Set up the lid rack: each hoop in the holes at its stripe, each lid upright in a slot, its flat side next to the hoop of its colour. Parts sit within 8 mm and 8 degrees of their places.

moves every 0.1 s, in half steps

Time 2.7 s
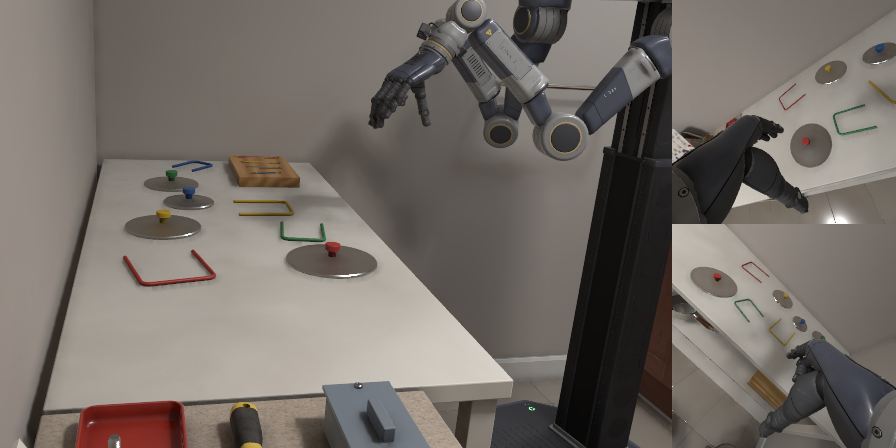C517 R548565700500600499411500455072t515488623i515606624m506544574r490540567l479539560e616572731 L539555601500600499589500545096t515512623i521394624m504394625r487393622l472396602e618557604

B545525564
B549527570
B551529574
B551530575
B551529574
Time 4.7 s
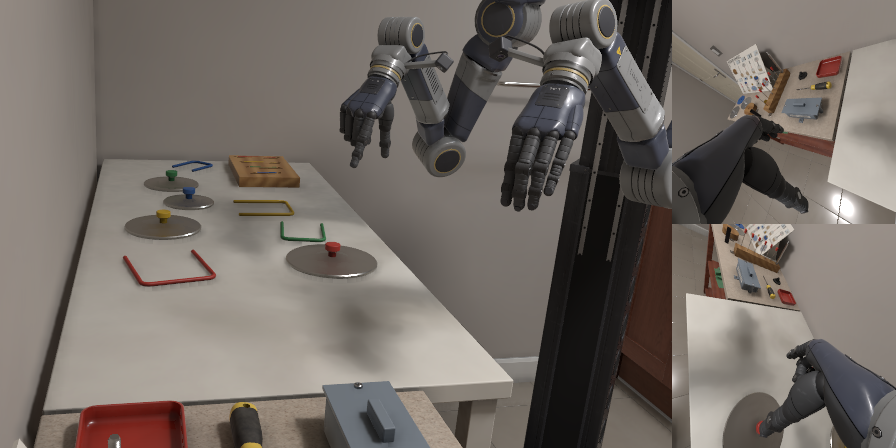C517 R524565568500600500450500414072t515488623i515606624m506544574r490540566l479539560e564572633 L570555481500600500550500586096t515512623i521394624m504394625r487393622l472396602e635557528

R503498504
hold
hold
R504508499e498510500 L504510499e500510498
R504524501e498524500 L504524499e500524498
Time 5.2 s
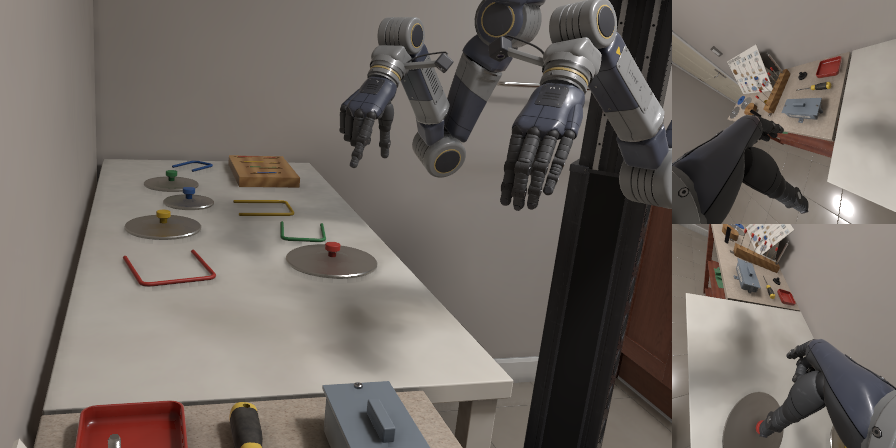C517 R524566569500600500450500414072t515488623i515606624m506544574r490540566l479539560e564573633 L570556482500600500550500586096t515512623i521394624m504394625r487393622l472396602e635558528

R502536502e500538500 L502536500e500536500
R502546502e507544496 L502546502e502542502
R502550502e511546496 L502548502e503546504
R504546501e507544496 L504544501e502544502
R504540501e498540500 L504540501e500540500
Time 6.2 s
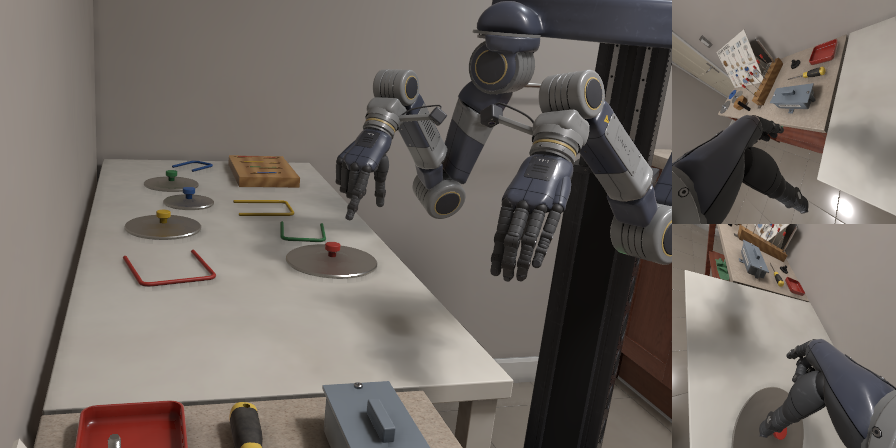C517 R524590569500600500450500414072t515488623i515606624m506544574r490540566l479539560e566596632 L570580482500600500550500586096t515512623i521394624m504394625r487393622l472396602e635580529

R504530501e486536503 L504532501e497536496
R504518501e481524506 L504518501e495526497
hold
hold
hold
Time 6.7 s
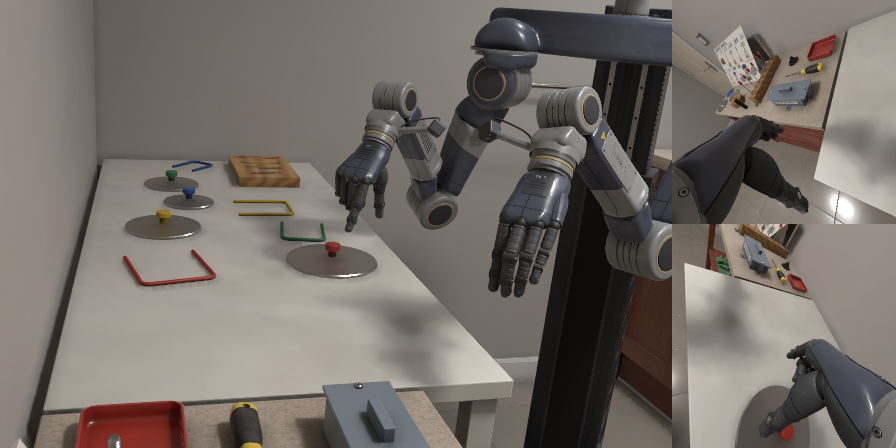C517 R524594569500600500450500414072t515488623i515606624m506544574r490540566l479539560e564601633 L570584482500600500550500586096t515512623i521394624m504394625r487393622l472396602e635586528

hold
hold
R476492492500512500500t500506502i500494502
R449484481500524500500t500512501i500489501
R425482472500536502500t500511501i500488501
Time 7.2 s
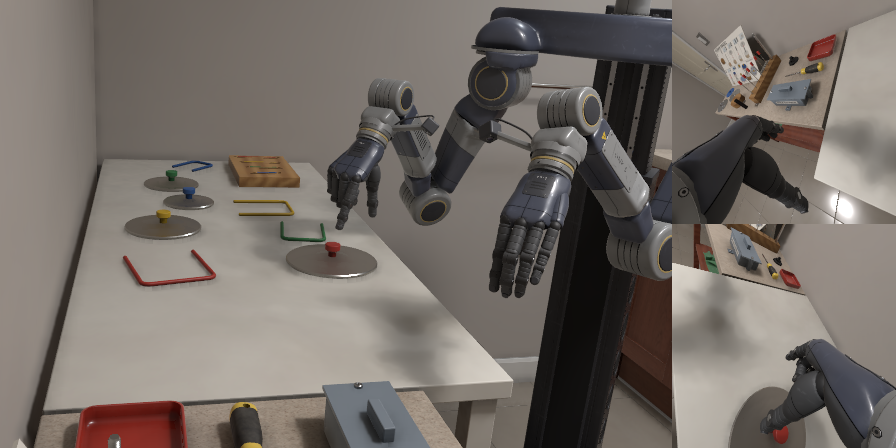C517 R518593567501600500442500418062t515494625i515599626m506544574r490540566l479539560e557599633 L570584482500600500550500586096t515512623i521394624m504394625r487393622l472396602e635586528

R408488469500546502500t500510499i500489496
R400496471498552502500t500509495i500488488 L502500500
R399502475498554502500t500511488i501487483
R404508478498556502500t501511484i501490487e449470469
R406512480501556504500t501509487i501490494
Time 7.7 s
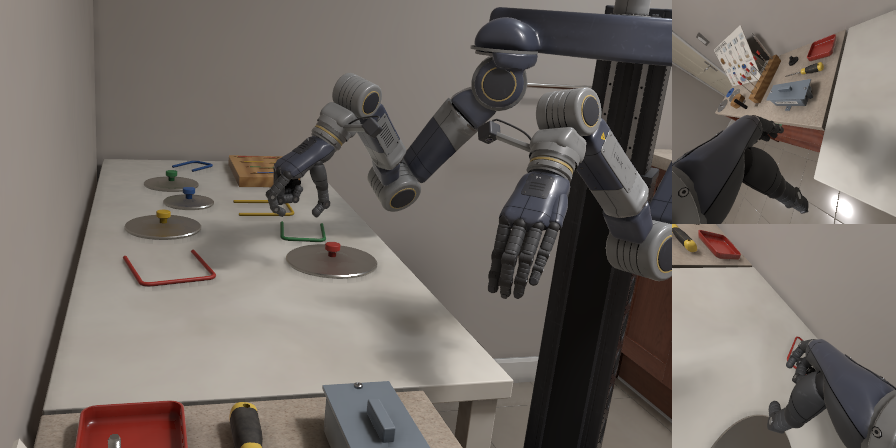C517 R491593559500600500411500455033t516512613i516577609m506544574r490540566l479539560e540590627 L570584482500600500550500586096t515512623i521394624m504394625r487393622l472396602e635586528

R411514485501554504500t501512493i501491499
R418516488498554502500t500510498i500495500
R422518489498556502500t500502499i500499499
R427518490501556504500t500506498i501493497m500500498r500500498l500500498
R435520490501554504500t500500499i500498500m500499500r500500499l500500499e470466449
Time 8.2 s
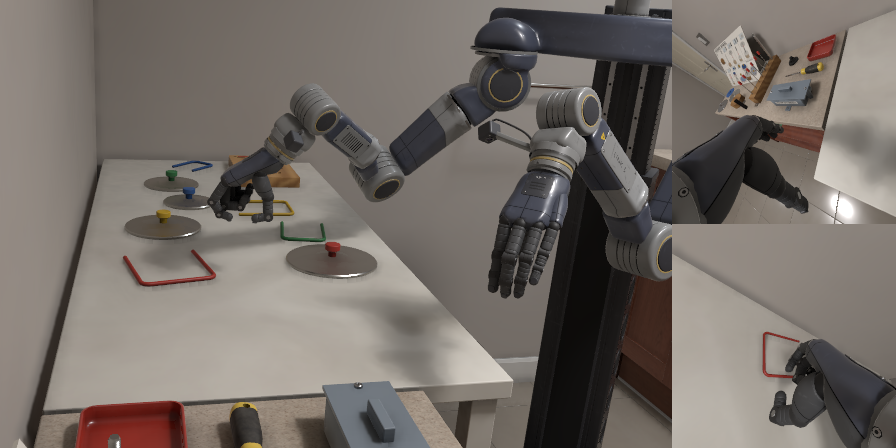C517 R468597555499600500400499505017t517524606i517568607m506544574r490540566l479539559e530582614 L570584482500600500550500586096t515512623i521394624m504394625r487393622l472396602e635586528

R441522491500554502500t501502500i500500501m500500501e474464448
R448528494500554502500t501504499i501496499m500500499r500500499e479466443
R456532492500550502500t500501501i500501501m500501500r500500501l500500501
R466532492500540502500
R476530492500532502500i499503501m500500501
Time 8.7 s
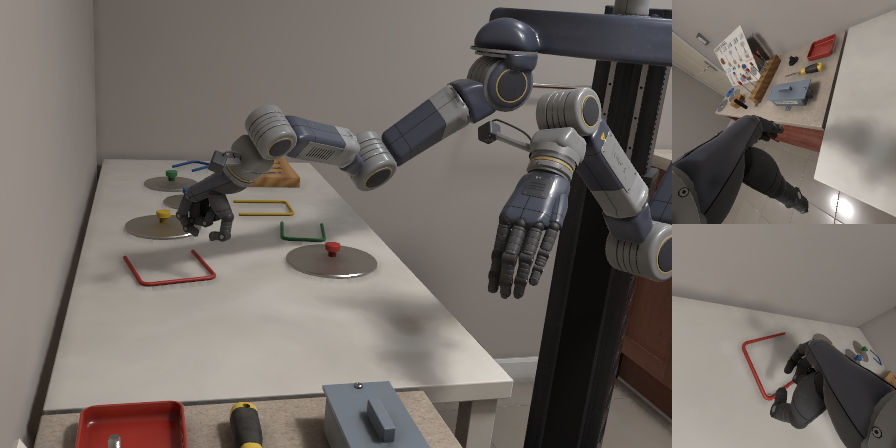C517 R453605552499600501413498550014t517527606i518567608m506544574r490540566l479539560e525573599 L570584482500600500550500586096t515512623i521394624m504394625r487393622l472396602e635586528

R485526495500524502500
R491520498500516502500
R496510501500508502500
hold
hold
hold
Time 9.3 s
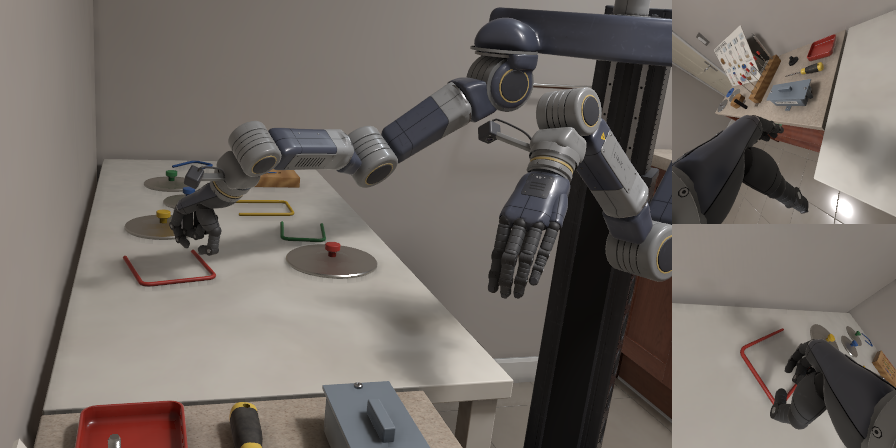C517 R450610551498600502421497561015t517526607i517568608m506544574r490540566l479539560e525570593 L570584482500600500550500586096t515512623i521394624m504394625r487393622l472396602e635586528

hold
hold
R506496501
hold
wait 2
R504522499
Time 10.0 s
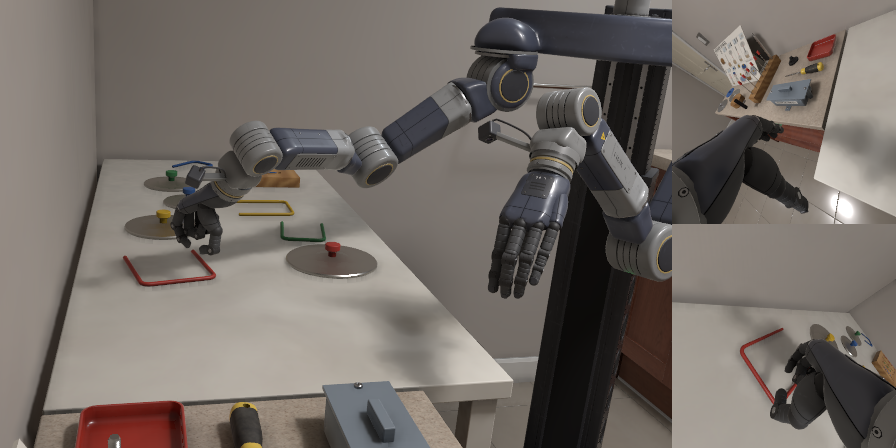C517 R451610551498600502421497561015t517526607i517568608m506544574r490540566l479539560e525571594 L570584482500600500550500586096t515512623i521394624m504394625r487393622l472396602e635586528

R504544497
R504548499
R502538500498500500500
R502530502
R504522501
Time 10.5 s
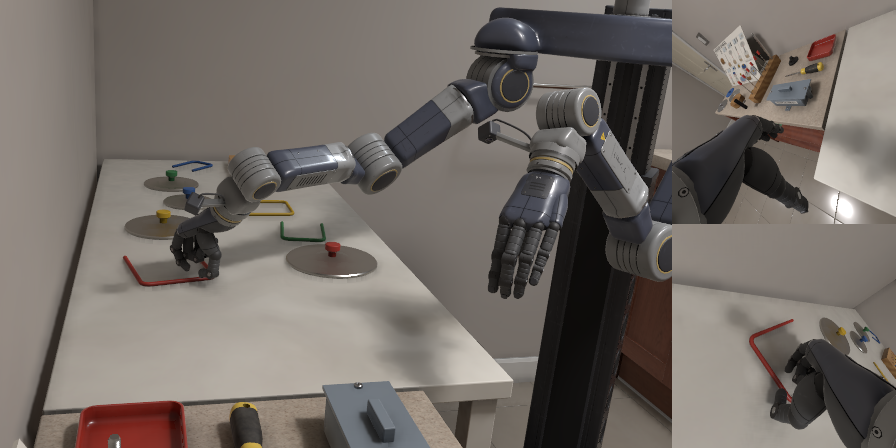C517 R451621551498600501421498561015t517526607i517568608m506544574r490540566l479539560e527574593 L570584482500600500550500586096t515512623i521394624m504394625r487393622l472396602e635586528

R504516501
R502510502
R502504502
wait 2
R504500499
R504502499
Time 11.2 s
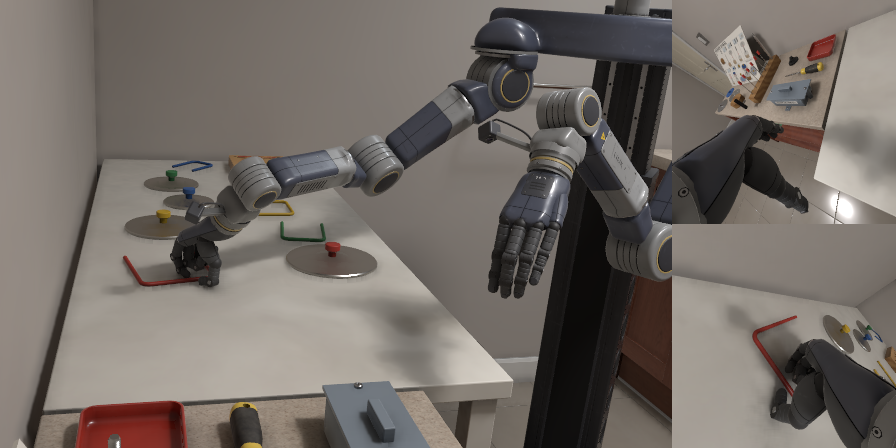C517 R451624551498600501421498561014t517526606i517568608m506544574r490540566l479539560e528574592 L570584482500600500550500586096t515512623i521394624m504394625r487393622l472396602e635586528

hold
Rt501499500
R502502502
hold
Rt501503500i501496500
Rt501504500i501495500
hold
Rt500503501i500496501
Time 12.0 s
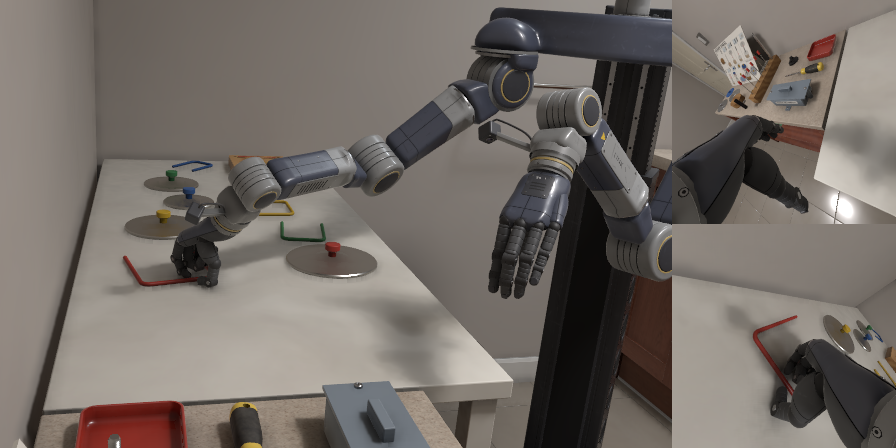C517 R451625551498600501421498561009t518529606i518564607m506544574r490540566l479539560e528574592 L570584482500600500550500586096t515512623i521394624m504394625r487393622l472396602e635586528

Ri500496501
Rt500502501i500495501
Rt500503500i500495500
Rt500504500i500495500
Ri501495500
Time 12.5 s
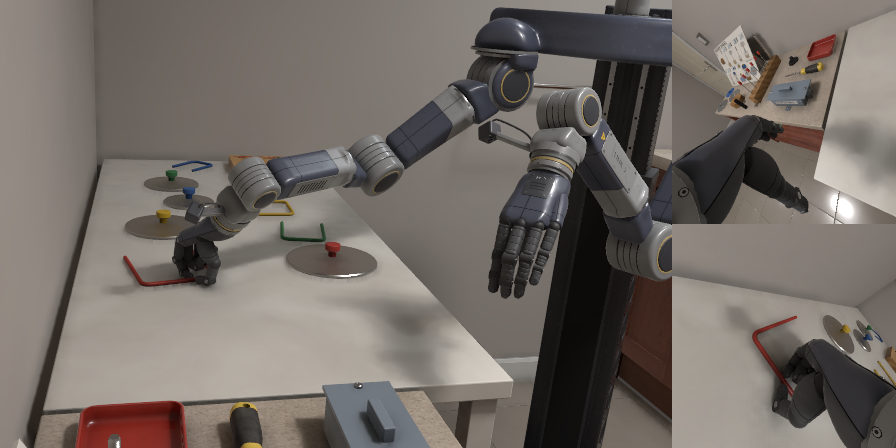C517 R451624551498600501421498561002t517533606i518557608m506544574r490540566l479539560e527574592 L570584482500600500550500586096t515512623i521394624m504394625r487393622l472396602e635586528

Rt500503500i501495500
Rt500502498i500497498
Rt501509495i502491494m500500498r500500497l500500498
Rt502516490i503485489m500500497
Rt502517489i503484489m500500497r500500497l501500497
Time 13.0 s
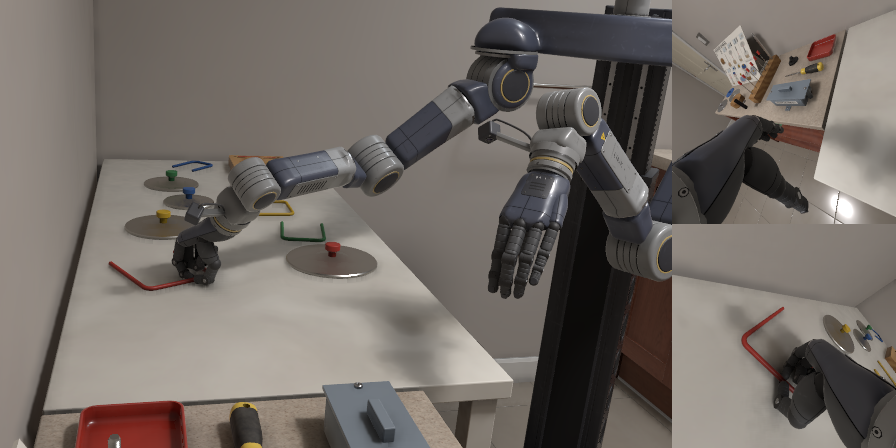C517 R451625551498600501421498561000t517537604i520553606m506544572r490540564l479539558e528574592 L570584482500600500550500586096t515512623i521394624m504394625r487393622l472396602e635586528

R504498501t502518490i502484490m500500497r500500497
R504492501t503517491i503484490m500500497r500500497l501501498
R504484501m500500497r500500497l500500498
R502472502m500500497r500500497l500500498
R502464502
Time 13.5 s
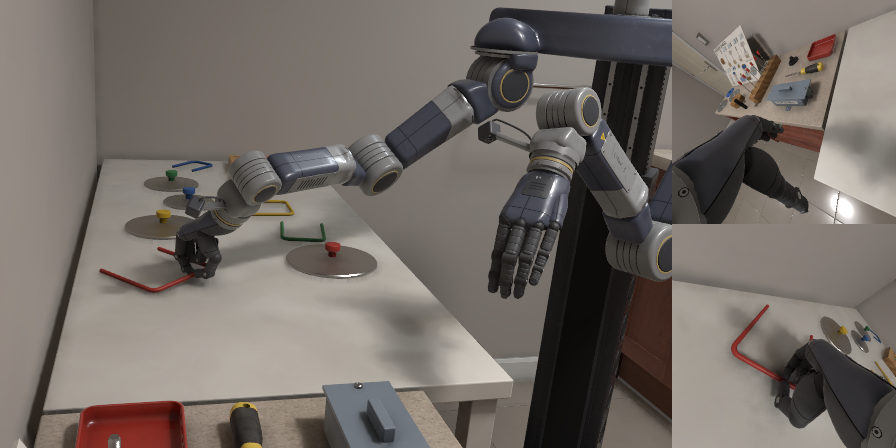C517 R451621551498600501421498561000t517537605i519553608m506544567r491540559l479540554e527574593 L570584482500600500550500586096t515512623i521394624m504394625r487393622l472396602e635586528

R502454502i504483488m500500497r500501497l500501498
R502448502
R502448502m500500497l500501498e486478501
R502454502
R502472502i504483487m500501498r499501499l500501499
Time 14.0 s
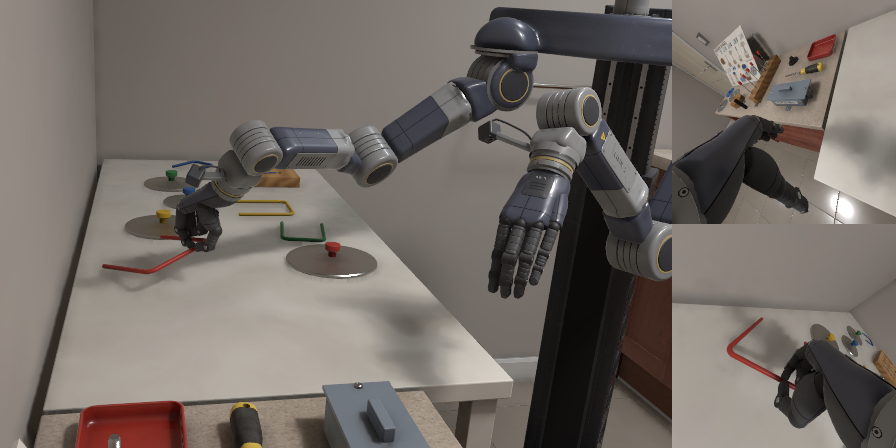C517 R451609551498600501421498561000t517537605i519553608m506544563r491541557l479541552e525570594 L570584482500600500550500586096t515512623i521394624m504394625r487393622l472396602e635586528

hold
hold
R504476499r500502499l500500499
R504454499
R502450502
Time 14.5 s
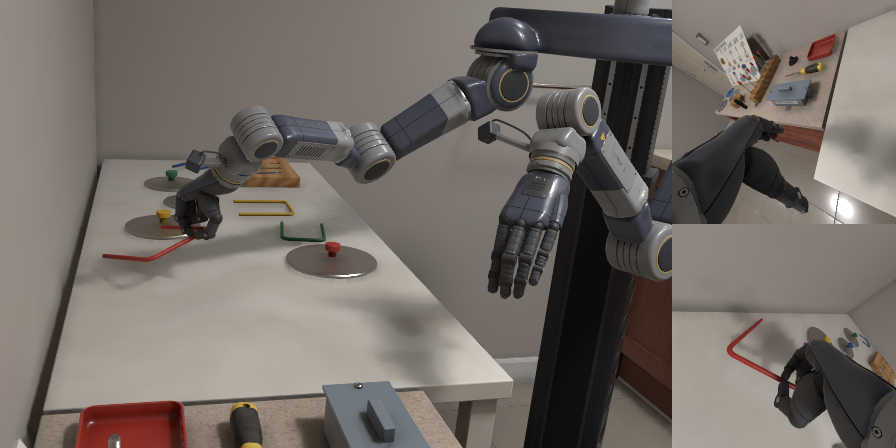C517 R451603551498600501421498561000t517537605i519553608m506545562r490543556l478542551e524569593 L570584482500600500550500586096t515512623i521394624m504394625r487393622l472396602e635586528

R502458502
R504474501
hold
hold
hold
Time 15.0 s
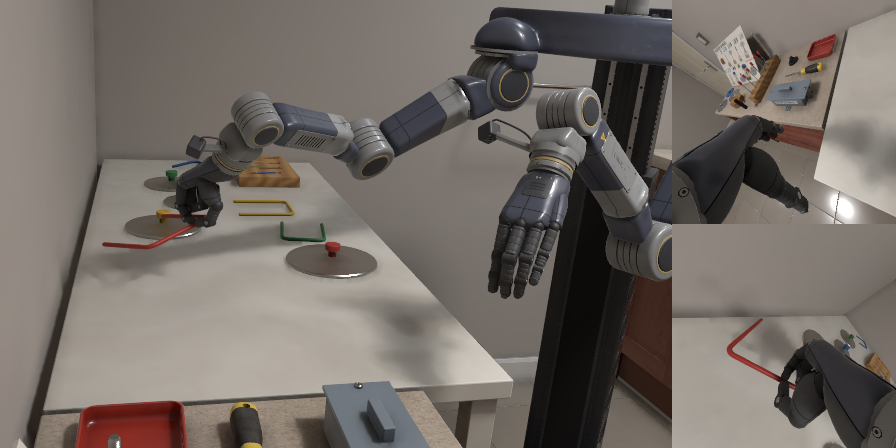C517 R451599551498600501421498561000t517537605i519553608m506545562r490543556l478542551e523567593 L570584482500600500550500586096t515512623i521394624m504394625r487393622l472396602e635586528

B499498497
B497490489
B494480478
B490470466
B486461455
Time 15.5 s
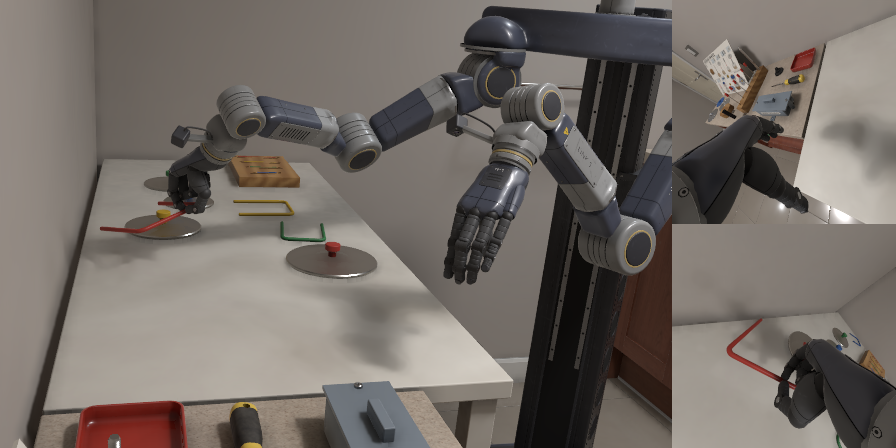C517 R441598574498600502426497567000t517537605i519553608m506545562r490543556l478542551e517567607 L554584495500600500557500582096t515512623i521394624m504394625r487393622l472396602e625586535

R496500509 B484453447
B482448442
B480445438
B479444435
B479445436
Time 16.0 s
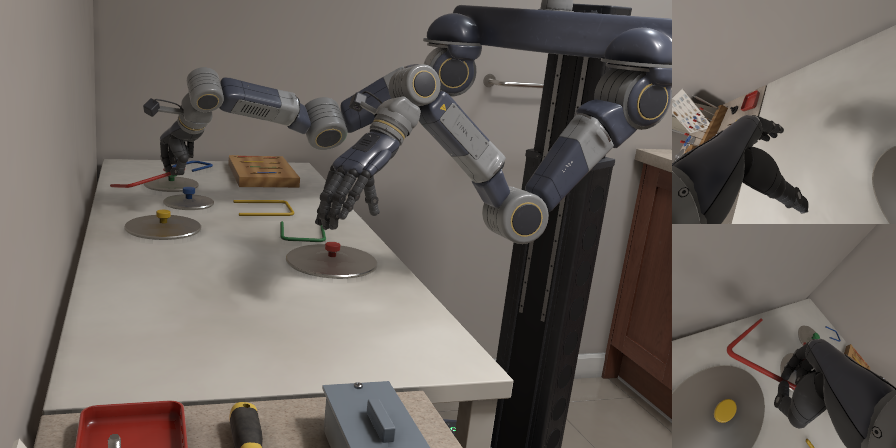C517 R420599648499600502444498583000t518537605i519553608m506545562r490543556l478542551e503567660 L512584545501600500575500566096t515512623i521394624m504394625r487393622l472396602e592586565

B480447439
B483452444
B485458451
B488465460
B491474470
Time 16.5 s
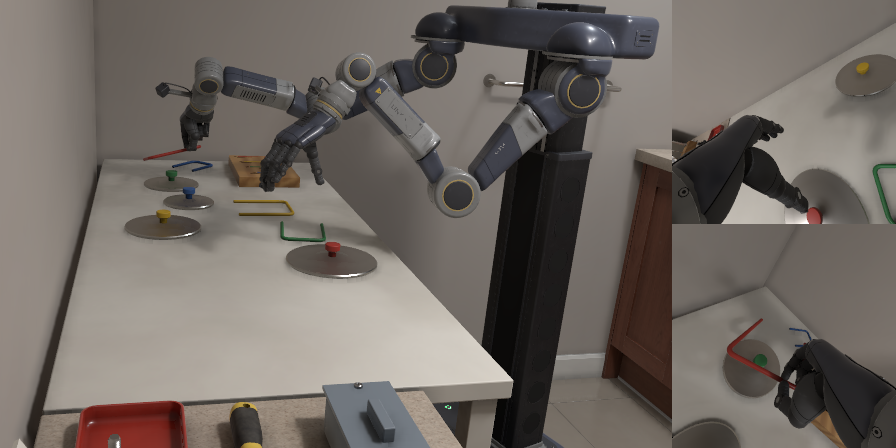C517 R417599709499600502460498592000t518537605i519553608m506545562r490543556l478542551e501567708 L488584591501600499586500551096t515512623i521394624m504394625r487393622l472396602e569586598

B495485482
Rt503516491i504483486
hold
hold
hold
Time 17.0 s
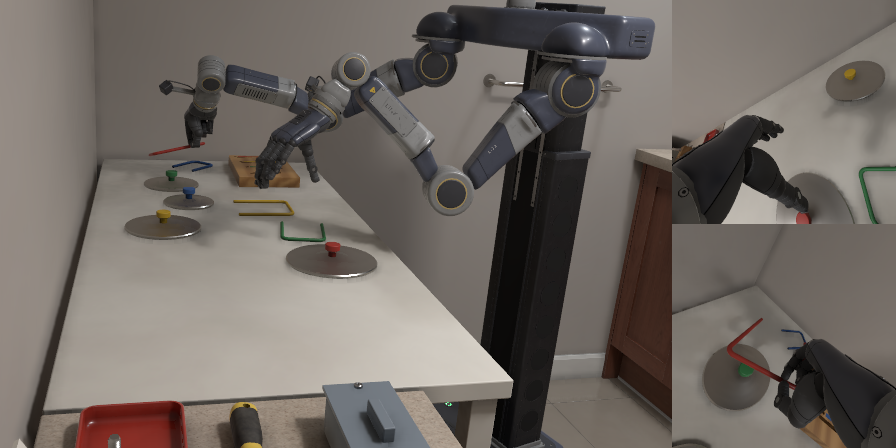C517 R418598713499600502462497592000t518537605i519553608m506545562r490543556l478542551e501567715 L487585594500600500587500550096t515512623i521394624m504394625r487393622l472396602e566586603

hold
hold
hold
hold
R504492499500498500500 L504500497
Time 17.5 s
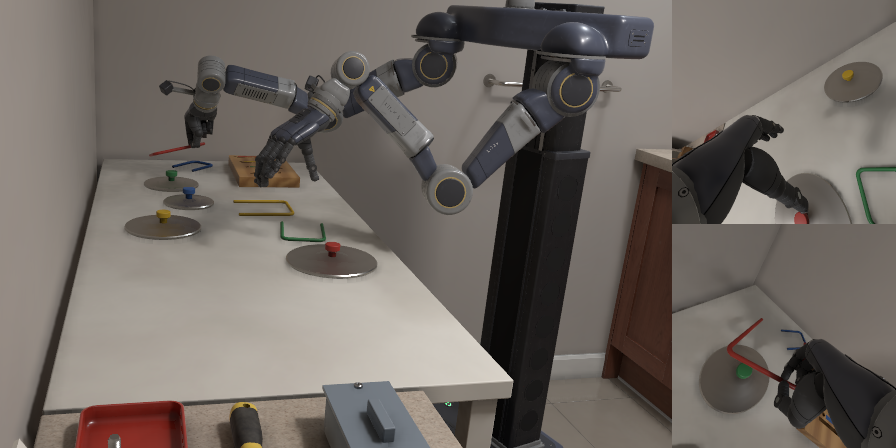C517 R418599715499600502462498592000t518537605i519553608m506545562r490543556l478542551e501567716 L486584595500600500587500549096t515512623i521394624m504394625r487393622l472396602e566586603

R506478509501492494500
R508460519503482485500 L502498502
R512444528504474479500
R513436534505466473500
R513440536506462468500
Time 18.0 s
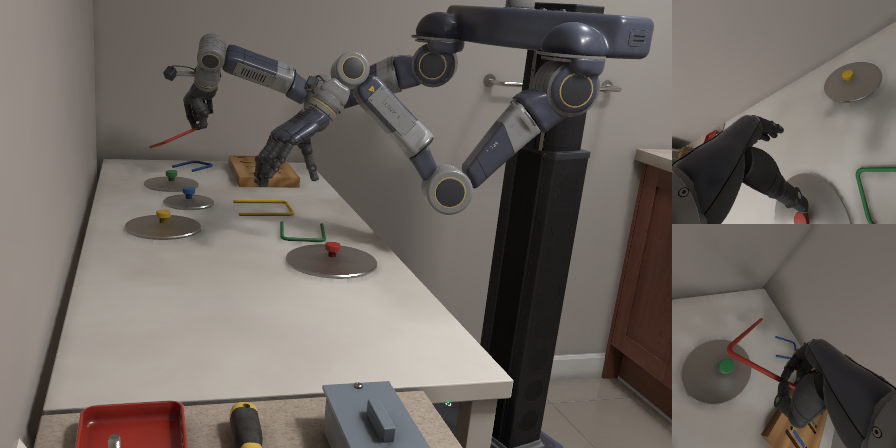C517 R420586722517598507442504581000t518537605i519553608m506545562r490543556l478542551e499560720 L486584596500600500587500549096t515512623i521394624m504394625r487393622l472396602e566586603

R516448538506462468500
R516456538506460468500
R516464538508460466500
R516470538508460466500
R515474536506460468500
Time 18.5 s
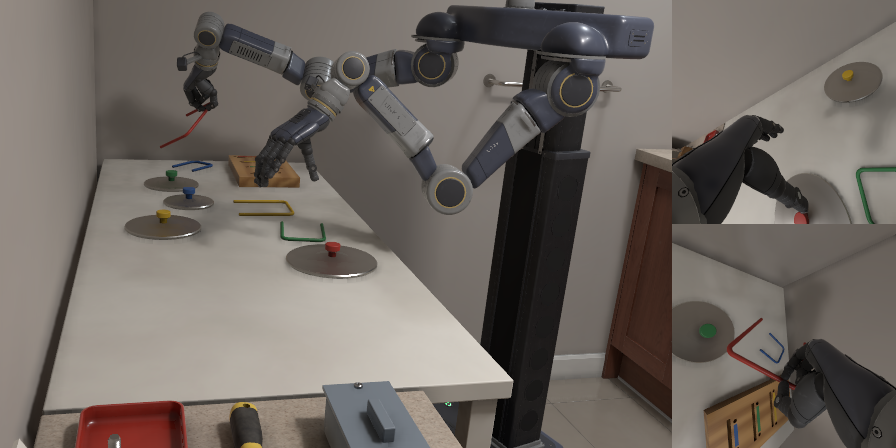C517 R425576733542588524420523555000t518537605i519553608m506545562r490543556l478542551e497549724 L486584596500600500587500549096t515512623i521394624m504394625r487393622l472396602e566586603

R517478535506460468500
R518480537506460468500
R518482537506460466500i504483485
R519484537506460466500
R519484535506458468500
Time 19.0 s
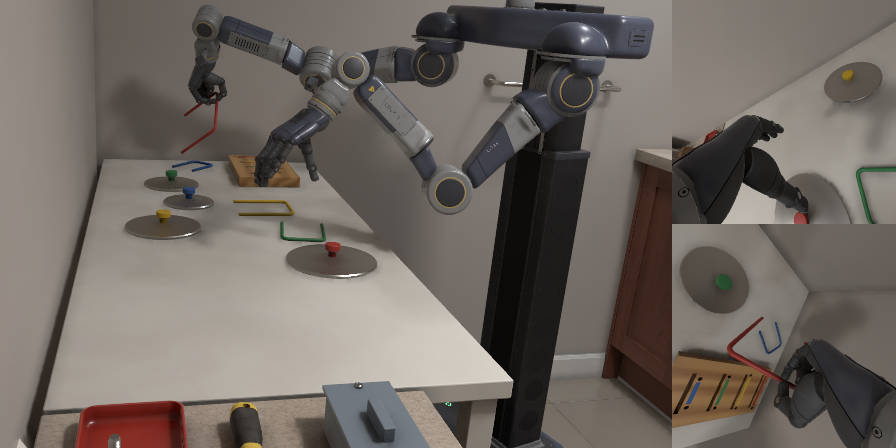C517 R429571745554570547416548525000t518537605i519553608m506545562r490543556l478542551e497543726 L486584596500600500587500549096t515512623i521394624m504394625r487393622l472396602e566586603

R519484537506458468500
R519484537506460468500
R521484537506460466500
R521484537506460466500
R521486537506460468500e505492517
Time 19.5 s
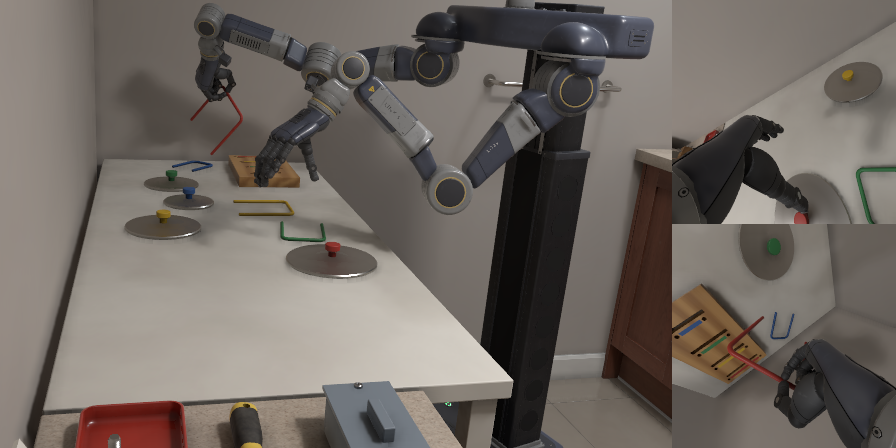C517 R434566756550550571431572498000t518537605i519553608m506545562r490543556l478542551e498541729 L486584596500600500587500549096t515512623i521394624m504394625r487393622l472396602e566586603

R523488536506460468500e506496521
R523488536506460466500e510498520
R524492538506460466500
R524494538506460468500
R524500538506460468500
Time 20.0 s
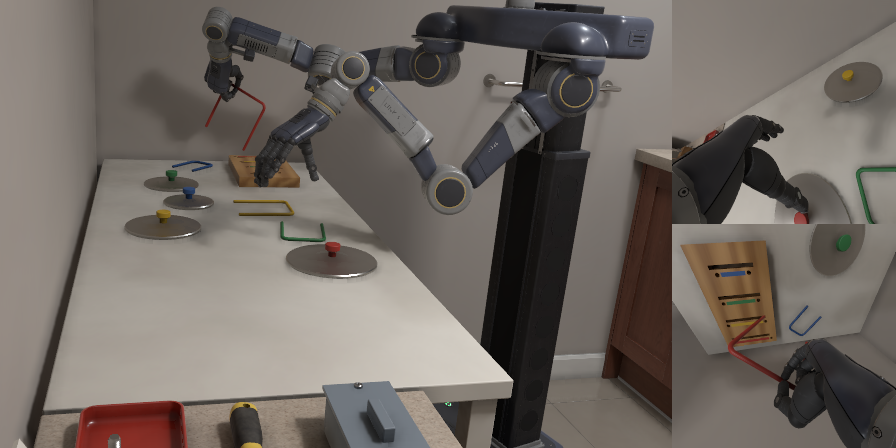C517 R438564768531532589461590481000t518537605i519553608m506545562r490543556l478542551e502542737 L486584596500600500587500549096t515512623i521394624m504394625r487393622l472396602e566586603

R524504538508462466500
R524514538506462466500
R524520538506460466500
R523528536506462468500
R521532535505468473500
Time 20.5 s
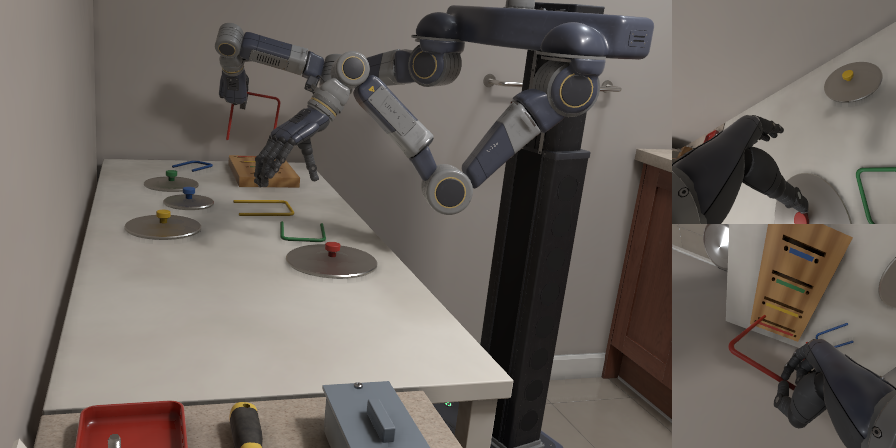C517 R443570779505521598499598479000t518537605i519553608m506545562r490543556l478542551e509548746 L486584596500600500587500549096t515512623i521394624m504394625r487393622l472396602e566586603

R513530534502478481500
R505526534502488489500
R498520531
R497512527
R499504515t503516492
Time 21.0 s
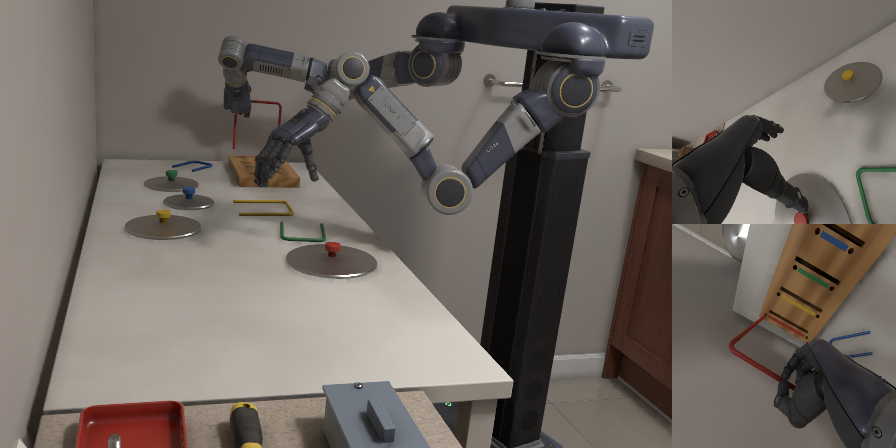C517 R443576787499520598508598481000t518537605i519553608m506545562r490543556l478542551e512550749 L486584596500600500587500549096t515512623i521394624m504394625r487393622l472396602e566586603

hold
hold
hold
R504498499500498500500
hold
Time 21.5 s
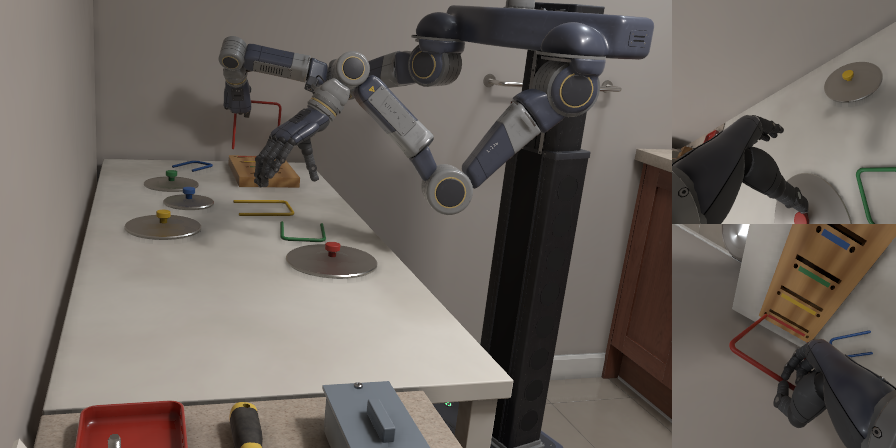C517 R442576787498520598507598481000t518537606i519553608m506545562r490543556l478542551e513550749 L486584596500600500587500549096t515512623i521394624m504394625r487393622l472396602e566586603

hold
Ri504482484
hold
R504504497500496498500
R506512497501492496500
R506514499503492495500
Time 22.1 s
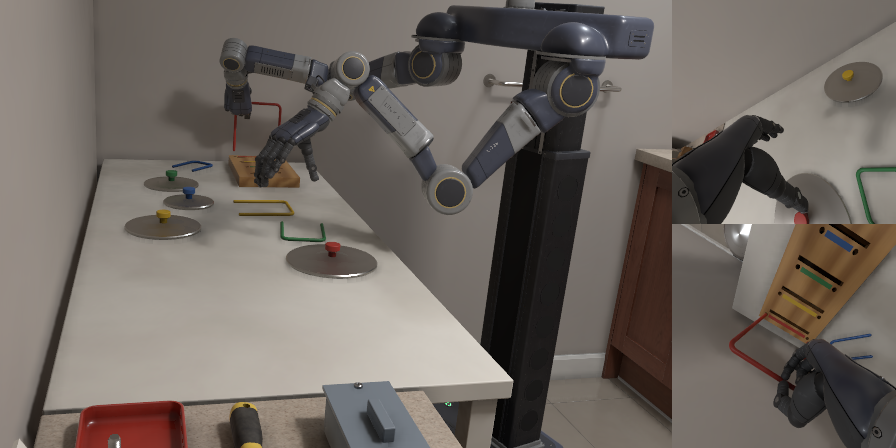C517 R443578787495519598510598481000t518537606i519553608m506545562r490543556l478542551e513552750 L486584596500600500587500549096t515512623i521394624m504394625r487393622l472396602e566586603

R504512501501494496500
R504506501500496498500
R504500499
hold
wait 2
R504498499
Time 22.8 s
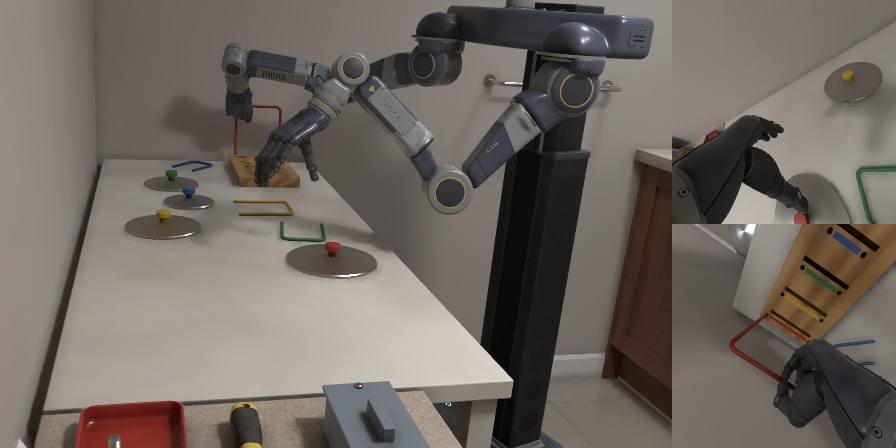C517 R443580787492519598512598482000t518537606i519553608m506545562r490543556l478542551e514553750 L486584596500600500587500549096t515512623i521394624m504394625r487393622l472396602e566586603

R504500499502498502500
R504504499
R504506499500498502500
R502506500
R504508499
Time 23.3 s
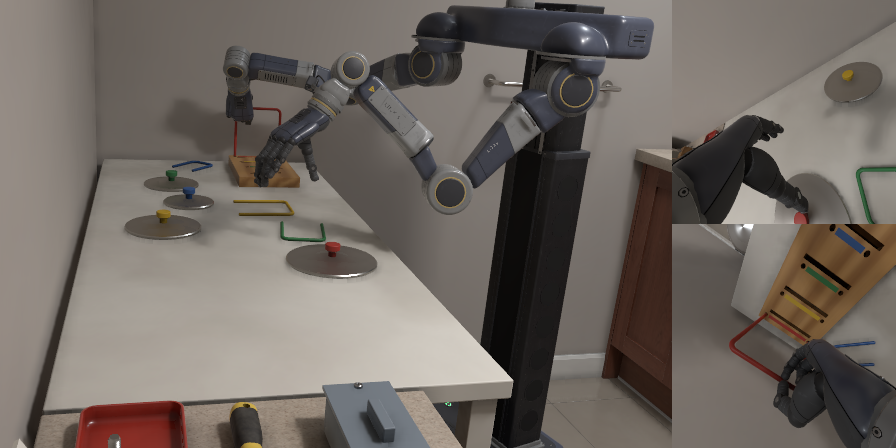C517 R443581787490518598511598483000t518537606i519553608m506545562r490543556l478542551e515554751 L486584596500600500587500549096t515512623i521394624m504394625r487393622l472396602e566586603

R504508499
R504506499
R504506497
R504508497
R502508500
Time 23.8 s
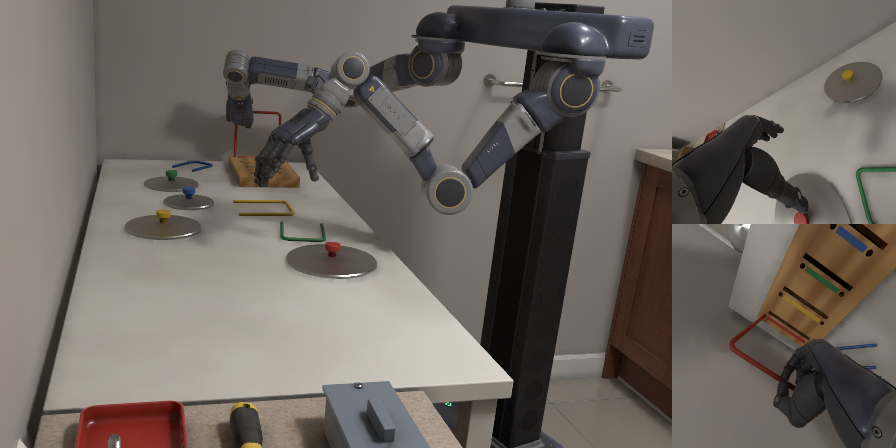C517 R443584787491518598511598483000t518537606i519553608m506545562r490543556l478542551e516556750 L486584596500600500587500549096t515512623i521394624m504394625r487393622l472396602e566586603

R502508500
R504508497
R504506499
R504504499
hold
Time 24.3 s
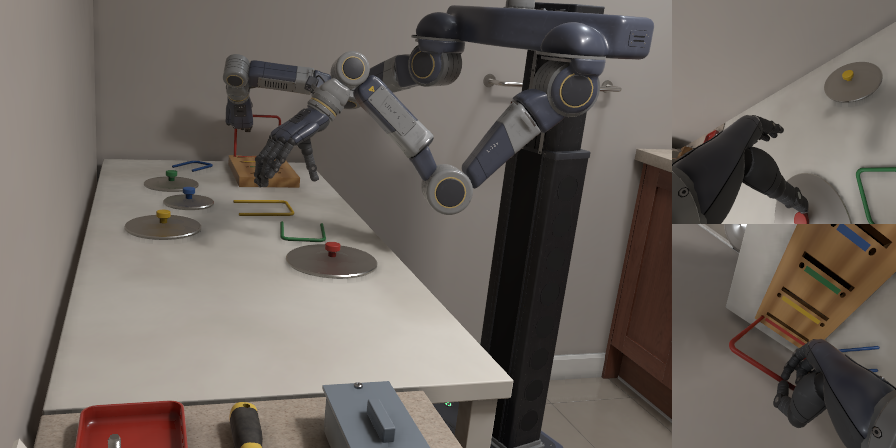C517 R443587787490518598511598483000t518537606i519553608m506545562r490543556l478542551e516557750 L486584596500600500587500549096t515512623i521394624m504394625r487393622l472396602e566586603

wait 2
Rt501512495i503486488
Rt501504498i501495496
Rt500499500i500501500
Rt500498500i500502500
Rt500497501i500504500
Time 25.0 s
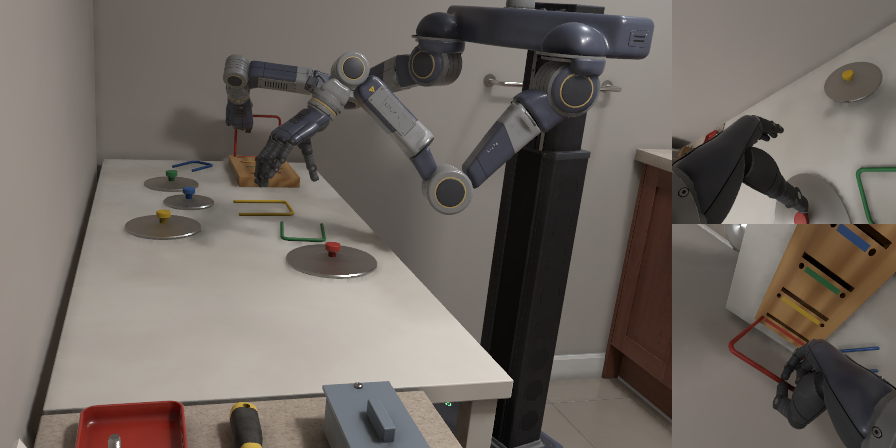C517 R443587787491518598511598483000t518535606i519554608m506545562r490543556l478542551e516557750 L486584596500600500587500549096t515512623i521394624m504394625r487393622l472396602e566586603

Rt500496501i499505500
Rt499491500i498511500m500499505r500498504l500499504
Rt499493500m500499506l500499503
Rt499498499m500500506r500498507l501498505
Rt500501500m500500506r500500504l500500503
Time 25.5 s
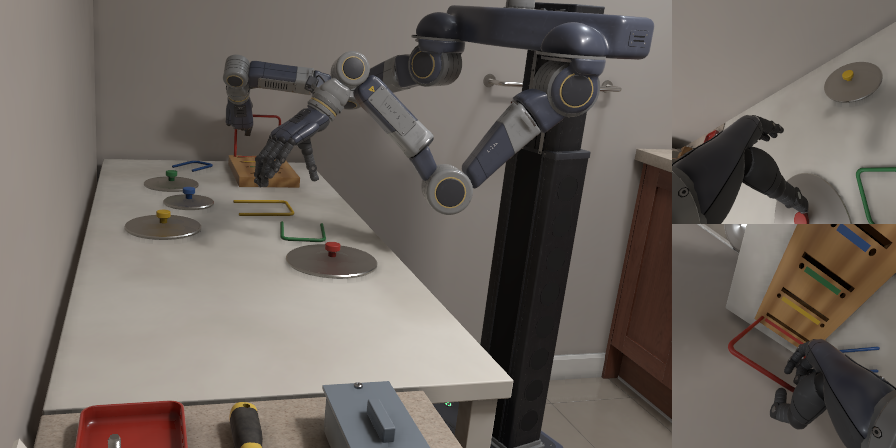C517 R443587787491518598511598483013t517527606i517566608m506544569r490541562l478540555e516557750 L486584596500600500587500549096t515512623i521394624m504394625r487393622l472396602e566586603

R503496495m500500506r500500504l500500503
R505492475l500500502
R507490452500502502500r500500502e490498492
R502494447495510507500r500500502l501500501
R493498456491520516500l501500501
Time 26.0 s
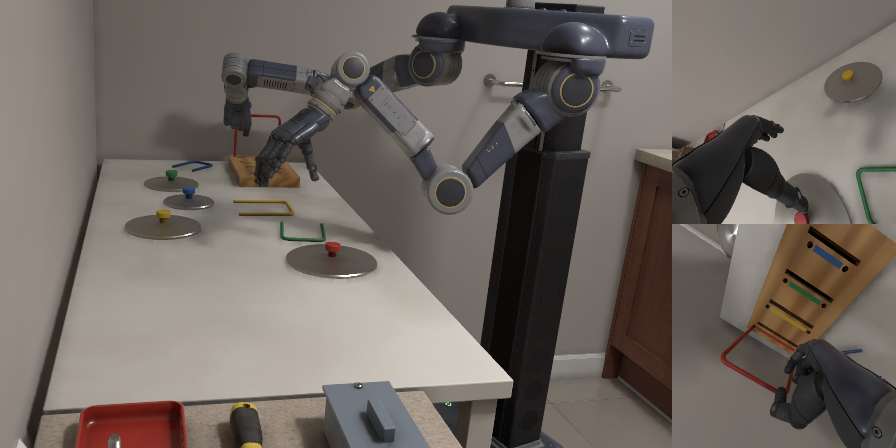C517 R443586778495520598506598480012t518528607i517566608m506544574r490541565l478540558e514557748 L486584595500600500587500549096t515512623i521394624m504394625r487393622l472396602e566586603

R487506474486530523500r500499501
R482512489481536528500l500499501
R481514496480536531500
R481514496482536532500
R481512496482538532500
